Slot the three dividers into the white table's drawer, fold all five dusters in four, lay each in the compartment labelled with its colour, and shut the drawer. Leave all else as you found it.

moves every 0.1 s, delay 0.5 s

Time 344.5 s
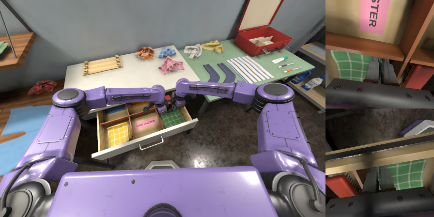C558 R521660346487599495533500406017e593575305 L501660339513599504466500594012e420581305

R500485500 L500485500
R500481500e503494499 L500481500
R500477500 L500477500
R500472500 L500472499
R501468501 L499468499
R501466500 L499465499e496481500
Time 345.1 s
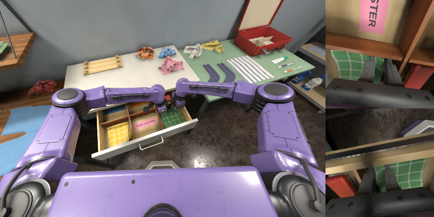C558 R521658346487599495533500406024e593574304 L501658339513599504466500594024e420580305

R505464504500501499503 L500464501500500501503e499482501
R512462509500503497500e503486498 L502463505499500503500e507481502
R519461515501506496500e505480495 L505461509498500505500e514480505
R524460519501507494500e504479495 L507461511497500506500
R526460521502508494503 L508460512498501506503
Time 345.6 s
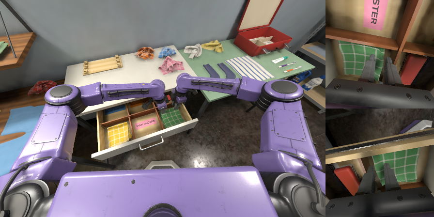C558 R521650346487599496533500406024e595570304 L501650339513599505466500594024e418576305

R526460521502508494500 L508459512498500506500
R526460521502508494500 L507459512498500506500
R526460521501508493500 L507460512498500506500
R522466517501507494500 L506466510498500505500
R514478511 L504478506
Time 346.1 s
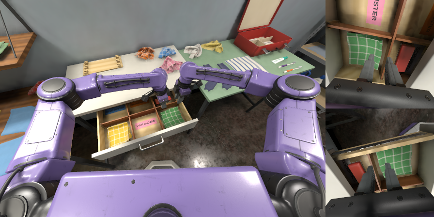C558 R527634350491600497528500404030e597561302 L502634341509600503466500594030e422567306

R507489505500502498503 L502489503499500502503
hold
hold
hold
hold
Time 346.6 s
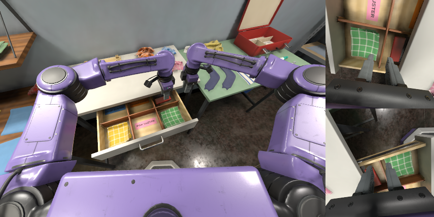C558 R536620358498600500519500402030e597554300 L505620345502600500466500594030e430558306

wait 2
B503500500
B512500500
B526500500
B540500500
B552500500
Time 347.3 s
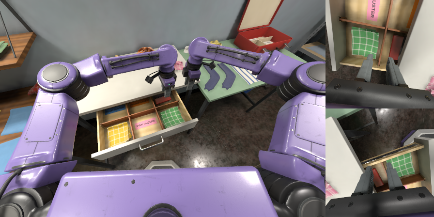C558 R538617359500600500517500401033e597552300 L505617346500600500466500594033e432557306

B560500499
B565500499
B567500499
B566500500
B562500500
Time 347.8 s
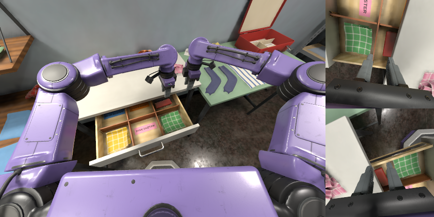C558 R538617359500600500517500401033e597552298 L505617347500600500466500594033e432557304

B554500500
B543500500
B529500500
B515500500
hold
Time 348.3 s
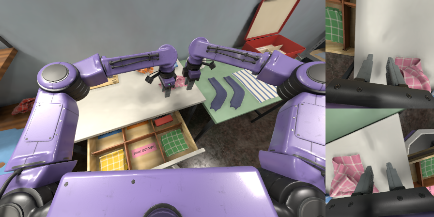C559 R538617359500600500517500401033e597552300 L505617346500600499466501594033e432557306

hold
hold
hold
hold
hold
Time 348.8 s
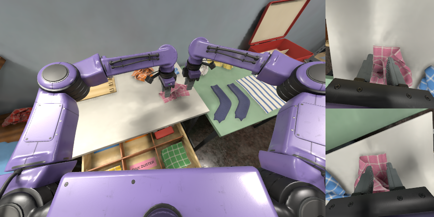C559 R538617359500600499517499401033e596552300 L505617346500600499466501594033e432557306

hold
R500511499500501500497 L499511499500495500497
R501523500 L498523501500490500500
R501534501500501500500 L498534501500486500500
R501535501500501500500 L498536502501485500500e499513502
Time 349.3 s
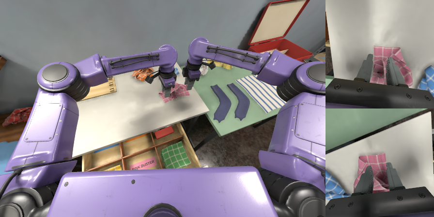C558 R538617359500600500517500401033e597552300 L505617346500600499466500594033e432557306

R501529500 L498529501501489500500e499513502
R501519500501501500500 L499520500
R500512500 L499511500500497500497
R500508500 L500508499500499500497
R500508500 L500507499
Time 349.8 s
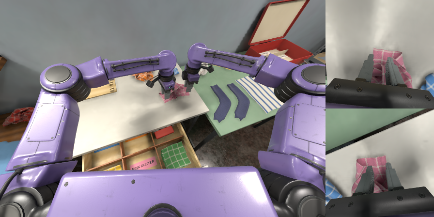C558 R538624359500600500516500401030e597554301 L505624346500600500457500590030e432558306

R500507500 L500507500
L500505500
R500503499500500500497
R500501499500500500496
R500501500500500500497 L500501500500500500497
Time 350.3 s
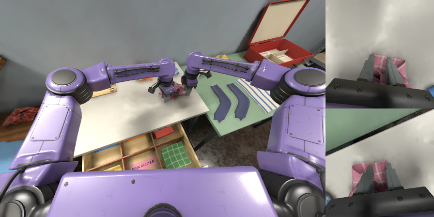C558 R538631359500600500515500401030e596557302 L504631347500600500450500587027e432562307

hold
hold
hold
R500501500500500500497 L500501500500500500496
hold
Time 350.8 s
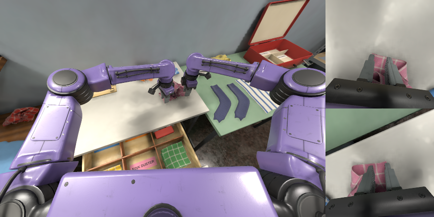C558 R538632359500600500515500401024e596558302 L505632347500600500450500587024e432562307

R500501500500500500497
hold
R500501500500500500497 L500501501500500500496
hold
hold
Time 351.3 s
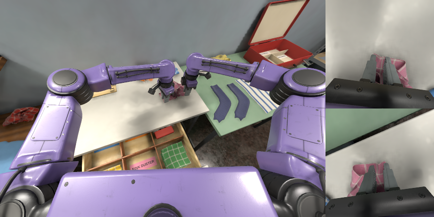C558 R538632359500600500515500401021e596558302 L505632347500600500450500587020e432562307

hold
R500501501499500500497 L499501500500501500496
hold
hold
R500501500500500500500 L500501501500500500500
hold
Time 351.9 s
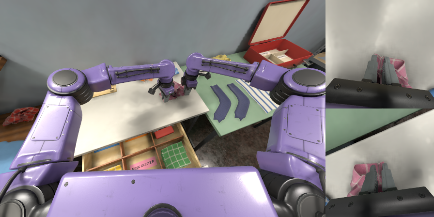C558 R538632359500600501515500401015e596558302 L505632347500600500450500587016e432562307

R500501500500500500497 L500501501500500500497
hold
hold
hold
hold
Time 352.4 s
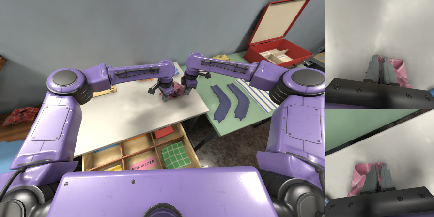C558 R538632359500600500515500401012e596558302 L505632347500600500451500587012e432562307

R500501501500500500497 L499501500500500500497
hold
R500501501501500500505 L499501500500500500504
hold
L500501501
R500501500500500500497
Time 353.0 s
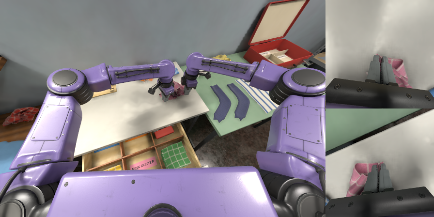C558 R538632359500600499515499401003e596558302 L505632347500600500451500587003e432562307

hold
hold
L500501500500500500495
hold
hold
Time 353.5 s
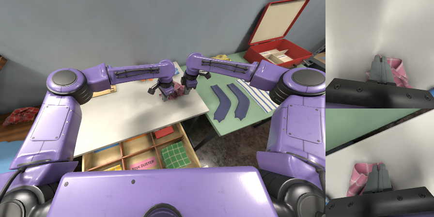C558 R538632359500600500515500401005e596558302 L504632347500600500451500587003e432562307

hold
hold
hold
hold
hold
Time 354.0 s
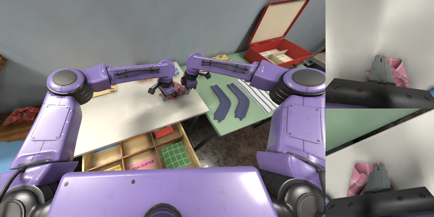C558 R538632359500600500515500401002e596558302 L505632347500600500451500587002e432562307

R502493496500499500500e506501497 L499493495500501500500
R504486492500497500500e510497494 L498486490500502500500
R506479488500496500500 L497479486500503500500
R507475486500495500500 L497475483500504500500e490488497
R507475485500495500500 L497475482499504500500
R508475486500495500500 L497475483499504500500
R508475486499495500500 L496476483499504501500
R507474486499495500500 L496474483500504500500
R504470489499495500500 L492470485500504500500
